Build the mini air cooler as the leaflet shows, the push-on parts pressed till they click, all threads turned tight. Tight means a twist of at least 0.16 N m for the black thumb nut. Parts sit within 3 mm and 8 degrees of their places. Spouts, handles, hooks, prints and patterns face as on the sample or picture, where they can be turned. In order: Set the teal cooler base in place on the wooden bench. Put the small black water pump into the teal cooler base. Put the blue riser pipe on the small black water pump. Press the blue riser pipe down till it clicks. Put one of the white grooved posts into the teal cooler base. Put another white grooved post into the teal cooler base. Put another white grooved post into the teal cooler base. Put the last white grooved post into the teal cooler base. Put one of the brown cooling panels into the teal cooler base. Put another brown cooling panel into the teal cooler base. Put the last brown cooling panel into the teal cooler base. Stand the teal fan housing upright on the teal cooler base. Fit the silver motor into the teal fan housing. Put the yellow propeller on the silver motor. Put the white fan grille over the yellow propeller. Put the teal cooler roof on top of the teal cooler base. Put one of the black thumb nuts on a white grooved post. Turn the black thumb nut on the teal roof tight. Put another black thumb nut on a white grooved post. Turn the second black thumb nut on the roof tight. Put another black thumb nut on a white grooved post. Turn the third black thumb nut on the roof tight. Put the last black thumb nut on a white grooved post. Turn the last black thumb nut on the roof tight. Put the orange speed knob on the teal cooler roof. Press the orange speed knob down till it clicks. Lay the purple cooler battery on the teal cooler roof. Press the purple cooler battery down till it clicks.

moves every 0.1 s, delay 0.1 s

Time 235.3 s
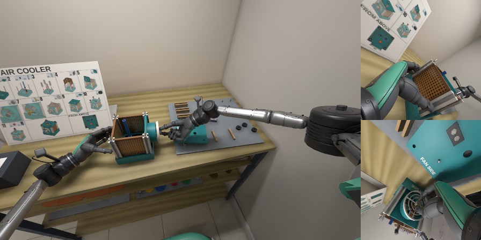C545 R485616350402500480499600501005t515534625i516563625m507545562r490543556l478541551e590559304 L434617340598501522522500402096t515514622i522393623m504392625r487392621l472395602e408595227 E486541

R499500499500501499500 L501500500500501500500
R499500499 L502500501500502500500
R498499500501502499500 L502499502500503500500
R497499500 L501499502
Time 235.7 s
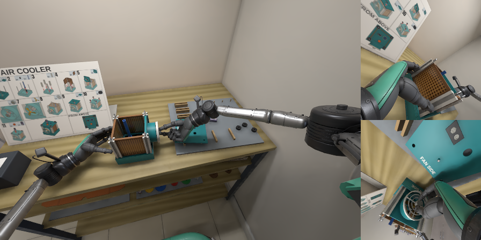C545 R485616350402500481500600501005t515534625i516563625m507545562r490543556l478541551e590558304 L434617340598501520520500402096t515514622i522393623m504392625r487392621l472395602e408594228 E486541

R496499499
R496499499
R496499499
R497499499
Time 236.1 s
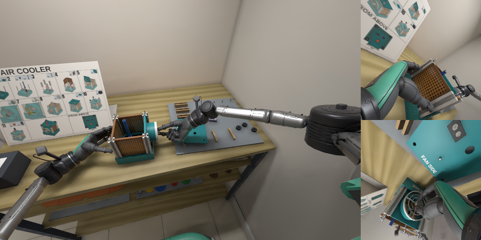C545 R483616350402501482501600501005t515534624i516563625m507545562r490543556l478541551e590558304 L435617340598501519519500402096t515514622i522393623m504392625r487392621l472395602e407594229 E486541

Rt502512497i501487497
R498500499t502513496i502487496
Ri502487496
R500500499500501500500 L500500500
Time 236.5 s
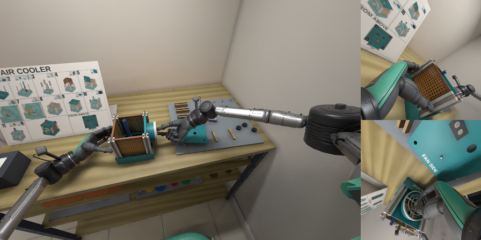C545 R483616349402501482501600501005t516534625i516562626m507545562r490543556l478541551e589558304 L435617340598501519519500402096t515514622i522393623m504392625r487392621l472395602e408594229 E486541

hold
R500500500t501510497i501491497
hold
R499500500 L501499500
R498500499t500510497 L503500501
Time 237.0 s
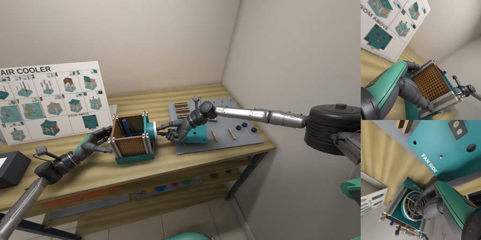C545 R483616349401501483501600501005t516533625i516562625m507545562r490543556l478541551e589558304 L434617340598501519519500402096t515514622i522393623m504392625r487392621l472395602e408594229 E486541

R495500499 L505500501500501500500
R493500498 L506500501
R491500497t501513496i502489497 L507499501m500499500
R489500497t501515495i502487496 L509499502
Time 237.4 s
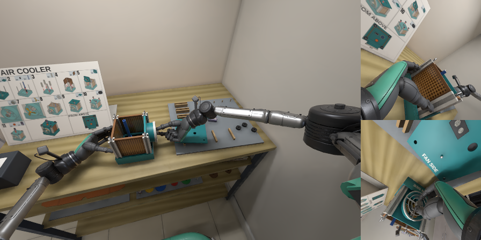C545 R482616350401501483501600502005t516533625i516562625m507545562r490543556l478541551e589558304 L435617341598502519519500402096t515514622i522393623m504393625r487392621l472395602e408594229 E486541

R488500496t501517495i502485496 L510499502i499500500
R488500496t501519494i502483494 Lm501498500
Rt502521493i503481493 L510500502501502499500
Ri503480493
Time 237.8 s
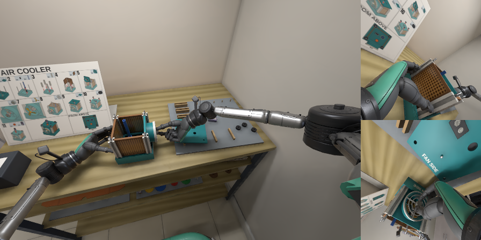C545 R482616350401501484500600502005t515533624i515561625m507545562r490543556l478541551e589558305 L435617341598502520520500402096t514515622i521393624m503394624r487392621l472395602e408594229 E486541

Lt501498501i500499500m502497501
Lm502496501
hold
Lm501495500
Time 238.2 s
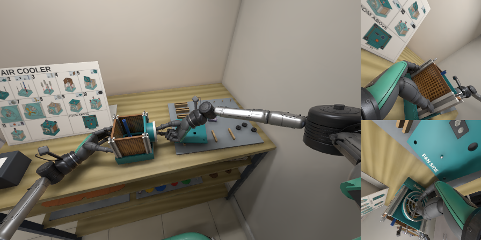C545 R482616350401501484500600502005t515533624i515561625m507545562r490543556l478541551e589559305 L435617341598502520520500402096t515514622i521394624m504394625r487392621l472395602e408595229 E486541

L510499501m501495500
R489499496 L508499501t500497500i499499499
R491499496 L505499501m501495500
R493499497 L501499500m501495500
R496499498 L498499500m501494500
R500499499 L497499500i501500501
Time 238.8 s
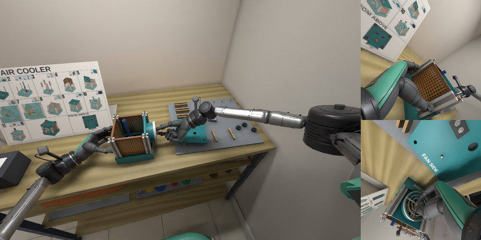C545 R482616350401501484500600501005t515533624i515561625m507545562r490543556l478541551e589559304 L435617340598501519519500402096t515513622i520392623m504393625r487392621l472395602e408595229 E486541

R502499499 L498499500t501500501
R504500500 Lt500501501m500498499
Rt501515495i503486495 Lt500501500m500499499
R503500501t500510497i501490497 Lm500501499
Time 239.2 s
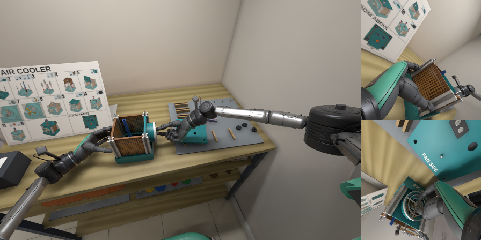C545 R482616349401501483501600501004t515534624i515561626m507545562r490543556l478541551e590558304 L435617340598501518518500402096t516513623i521392623m505389625r487392621l472395602e408594229 E486541

Lm499503500
Lm499503500
Rt501511497i502489497 Lt500501500
Rt501510497i502490497
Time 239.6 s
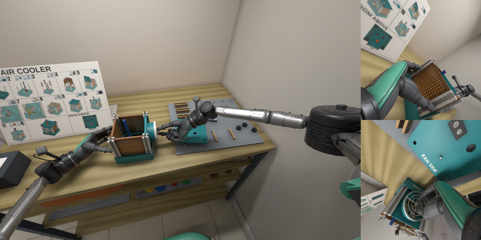C545 R483616349401501483501600501005t515533625i515562626m507545562r490543556l478541551e590558304 L435617340598501518518501402096t515513623i521393624m504391624r487392621l472395602e408594230 E486541

hold
Rt500509498i501492498
Rt500503499i500497499
Rt500499500i500501500
Rt500499500i500501500
Rt500499500i500502500
Rt500498500i500502500
Rt500494500i500505500m500500502r500499501l500499501
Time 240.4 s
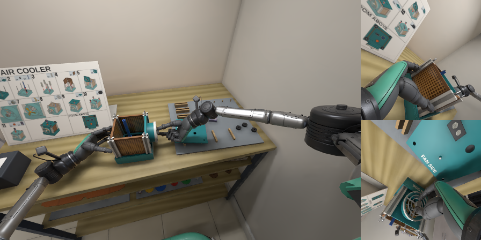C545 R483616350401501483501600501008t515531625i516564626m507545562r490543556l478541551e590558304 L435617340598501518518501402096t515514622i521393624m504392624r487392621l472395602e408594230 E486541

Rt500493500i500505500m500499506r500499502l501498503
Rt500495500r500498506l501498505
Rm499500506r500499504l500500504
Rm499500506r500499506l500500503
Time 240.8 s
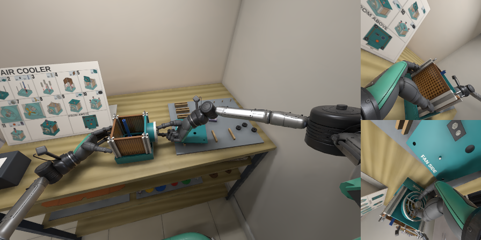C545 R483616350401501483501600501017t515524625i515569626m507544567r490542559l479539554e590558304 L435617340598501518518501402096t515514622i521393624m504392624r487392621l472395602e408594230 E486541

Rm500500502r500499505
R501499500m500500502r500499503l500500502
R506499501m500500502r500500502 L498500499
R513499503l500500502 L496499499
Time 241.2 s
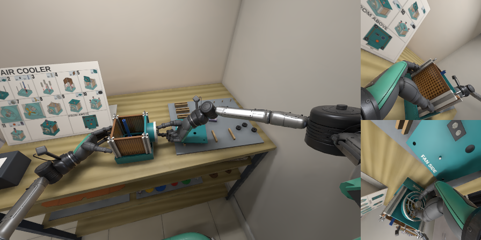C545 R483616349401501483501600501018t515524625i516570626m506544571r490540565l478540557e590558304 L435617340598501518518501402096t515514622i521393624m504392624r487392621l472395602e408594230 E486541

R517500504500499500500m500500502 L493497498
R516499503 L491494498
R510499502 L489491497
L489489497
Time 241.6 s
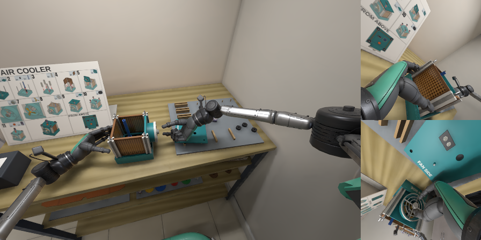C545 R489616351402501482501600501018t515524625i516570626m506544574r490540566l478540559e592558302 L432616340598501518518500402096t515514622i521393624m504392624r487392621l472395602e407594229 E486541

L491489498
L495491499
L498494499
hold
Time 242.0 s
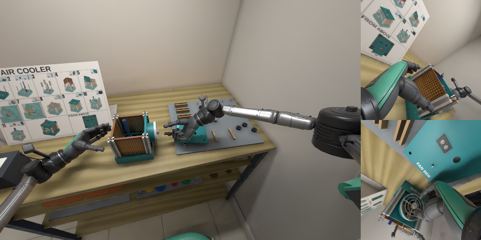C545 R490615351402501482501600501018t515524625i516570626m506544574r490540566l478540559e593558302 L429612339598501518518501402096t515514622i521393624m504392624r487392621l472395602e405592228 E486541

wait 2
Lm500502500
L500500500i498501500m500515500r500508502l500501501
Lt500499500i496501500m500546487r500533498l501521507
Li495501500m502557464r501560474l505552499
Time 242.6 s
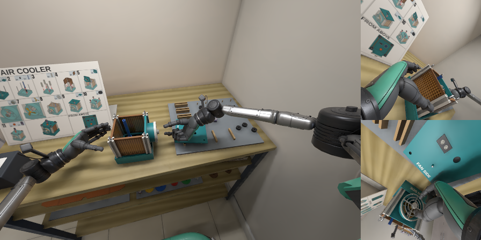C545 R490615351402501482501600501018t515524625i516570626m506544574r490540566l478540559e593558302 L428611339598501518518500402096t515514622i521393624m504397624r488394621l472395602e404592227 E486541

Li496501500m502541456r502555451l507562471
Lm502517470r499529453l504539454
Lr501507476l502512465
Lm500502493l500500486
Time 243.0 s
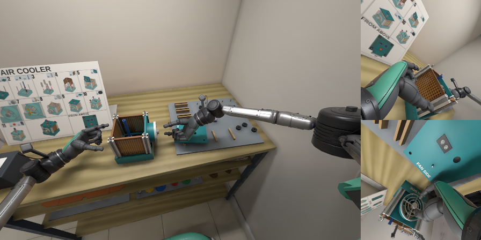C545 R490615351402501482501600501018t515524625i516570626m506544574r490540566l478540559e593558302 L428611339598501518518500402073t515513623i516394624m506454584r488458584l478458587e404592228 E486541

Lm500500495r501501497l501500498
Lr501500498l501500498
Lr500500498
Lr500500498l500500498
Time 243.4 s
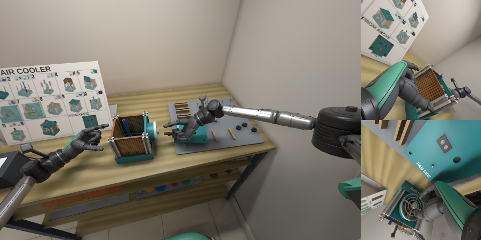C545 R490615351402501482501600501018t515524625i516570626m506544574r490540566l478540559e593558302 L428611339598501518518500402072t515513623i515395624m506456575r490461569l479461563e404592228 E486541

Lr500500498l500500498
hold
Lr500499499
Ll500500499
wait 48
R500496500
R500493500501499500500t500499499i499501499
R502490500504497502500t500493499i499507499
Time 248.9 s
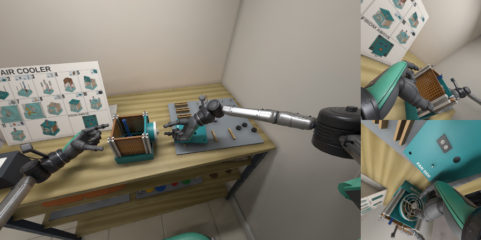C545 R490615351402501482501600501018t515524625i516570626m506544574r490540566l478540559e593558302 L428611339598501518518500402072t515513623i515395624m506456574r490460566l479461560e404592228 E486541

R504490500507494504500t500488500i500512500
R506492501511491505500t500485500i500515500
R506495502514489506500t500490500i500510500e500503499
R507498502515488507500
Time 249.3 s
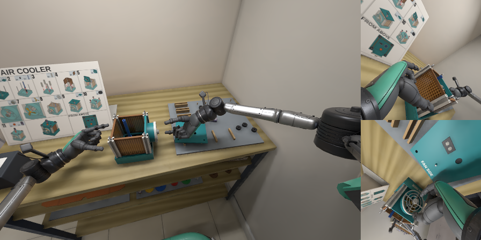C545 R491611351403499475496599510035t515513624i515582625m506544574r490540566l478540559e594558301 L428611339598501518518501402072t515513623i515395624m506456574r490460566l479461560e404592228 E486541

R507499501515488508500
R507500501515488508500
R506500501515487508500
R506499501515487507500
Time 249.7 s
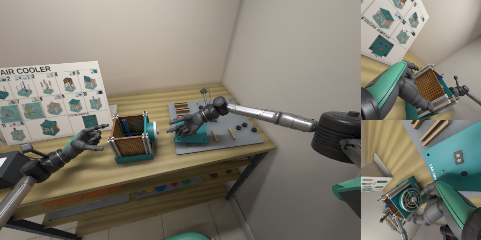C545 R494611351409496458483594529042t515508624i515586625m506544574r490540566l478540559e594561301 L428611339598501518518500402072t515513623i515395624m506456574r490460566l479461560e404592227 E486541

R506499501515488507500 L500499500t500491502i500509502
R507499501515488507500 L500494500t500485502i500514502
R507499501515488508500 L500487500t500483501i500516501
R506498501515487508500 L500475500t500493500i500505500e488491494
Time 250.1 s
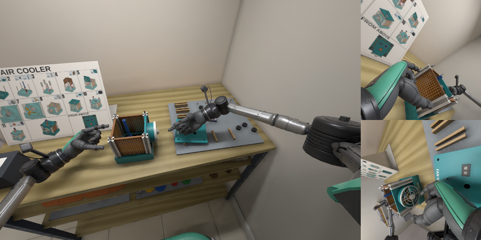C545 R497611351417497444469586541042t515508624i515586625m506544574r490540566l478540559e591564301 L428611339598501518518500402065t515508624i515400625m506456574r490460566l479461560e404592227 E486541

R506499500515487507500 L500465500t500494500i500506500m500500499r500500499
R506498501515488507500 L501456499499499501500i500502500m500501500r500499500
R506499501515488508500 L505454498498498502500t500492500i500505500r500500499
R506498500515488508500 L511460496496497505500t500485499i500511500m500500497r500500498l500499498
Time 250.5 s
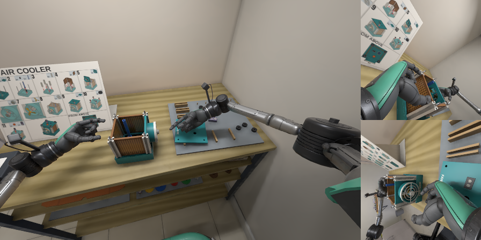C545 R500610351428502430453572551042t515508624i515586625m506544574r490540566l478540559e587567302 L428601339598501518518500402045t516495624i515412626m506456574r490460566l479461560e399588224 E486541

R506498500515488507500 L518471494494496508500t500501500i499500500m500499500r500500501l500499500
R506498500515487507500 L525483492491494511500m500500501r500500501l500500501
R505498500515488507500e488497508 L529490491490493512500
R504498500512490506500 L526495492491493511500i500498500
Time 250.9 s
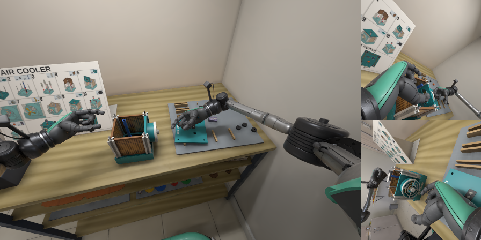C545 R503610351442512419435553554042t515508624i515586625m506544574r490540566l478540559e582568303 L435586337596514524525494403039t516490624i515415626m506456574r490460566l478461559e389577218 E486541

R504499500509493504500 L519497493494495508500
R503499500507494504500 L515497495495496507500e487468505
R502499500507495503500 L515497495495497506500t499500500e491475506
R503498500507494503500 L517496494494497506500e495485505
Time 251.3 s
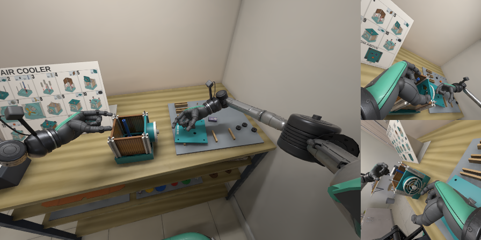C545 R505610350450519415426541553042t515508624i515586625m506544574r490540566l478540559e579567305 L443586335592527529533489406042t516493624i515414626m506457574r490460566l478461560e380560218 E486541

R504499500508493504500 L519497493493496507500e500500503
R504498500509492505500 L520497494493494509500e503510503
R504499499510492505500 L522497494492493510500
R505498499512490506500 L527496493491492512500
